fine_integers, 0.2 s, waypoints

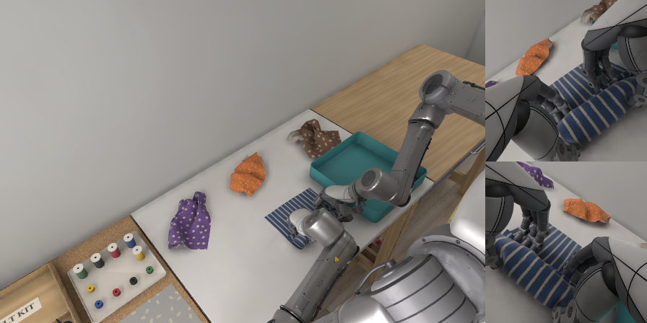R 462 -71 818, -3 14 -99, 99 17 -1, 42, tips 14 23 133, 25 82 135, 7 80 135, -11 78 131. L 461 27 819, -3 -14 -99, -99 17 1, 41, tips 14 -24 133, 25 -83 136, 7 -81 135, -12 -78 131. Base. Camera 46 549 1783, 58 -41 -70, -62 -79 -5
46214,-7138,81794,-19522,-23127,-1316,4167,1416,2322,13319,2481,8201,13508,676,8018,13469,-1095,7776,13106,46123,2699,81894,19511,-23140,1322,4117,1434,-2446,13342,2495,-8289,13561,655,-8076,13498,-1158,-7838,13129,0,0,0

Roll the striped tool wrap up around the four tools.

46214,-7138,81794,-19547,-23197,-1395,2667,1401,2792,13294,2478,7735,13488,678,7875,13467,-1095,7585,13106,46203,2577,81806,19489,-23142,1304,2617,1430,-3074,13246,2445,-7757,13479,656,-7972,13499,-1158,-7646,13130,38,46,5
